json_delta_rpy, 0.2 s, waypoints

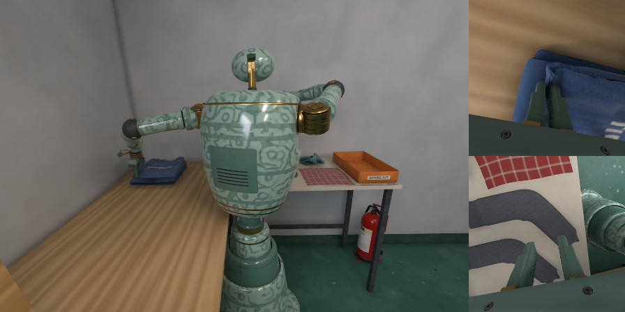R 458 -52 1058, -8 -11 -99, -92 -38 11, 30. L 76 746 862, 2 16 -99, 92 39 8, 6. Base. Camera -804 -314 1357, 86 40 -31, 41 -91 -4

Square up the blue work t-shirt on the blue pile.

{"right": {"position": {"x": 0.5, "y": 1.0, "z": -0.2}, "rotation": {"roll": -0.1, "pitch": 0.0, "yaw": 0.0}}, "left": {"position": {"x": 3.2, "y": 1.0, "z": -3.4}, "rotation": {"roll": 0.0, "pitch": -0.5, "yaw": -0.5}, "grip": 0.00}}
